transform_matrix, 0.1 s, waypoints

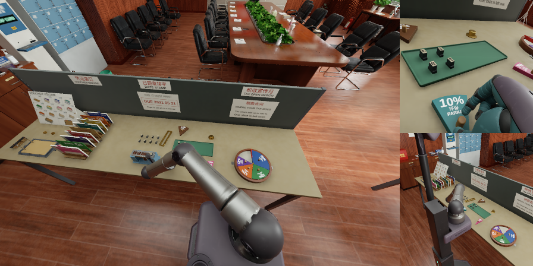R 435 452 835, 36 13 -92, 58 -80 11, 9, tips 15 29 125, 15 64 126, 7 43 74, -10 40 66, -22 40 59. Base. Head 8 51. Camera 18 168 1757, 62 9 -78, 14 -99 0
matrix: 0.729 0.583 0.360 0.435 0.579 -0.805 0.131 0.452 0.366 0.113 -0.924 0.835; gripper: 0.009; thumb: 0.015 0.029 0.125; index: 0.015 0.064 0.126; middle: 0.007 0.043 0.074; ring: -0.010 0.040 0.066; little: -0.022 0.040 0.059
base: 0.000 0.000 0.000
head: 0.139 0.890

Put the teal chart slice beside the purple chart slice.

matrix: 0.729 0.582 0.359 0.436 0.578 -0.805 0.133 0.452 0.367 0.110 -0.924 0.833; gripper: 0.000; thumb: 0.015 0.036 0.125; index: 0.016 0.057 0.126; middle: 0.006 0.043 0.074; little: -0.021 0.039 0.059
base: 0.000 -0.001 0.000
head: 0.137 0.890
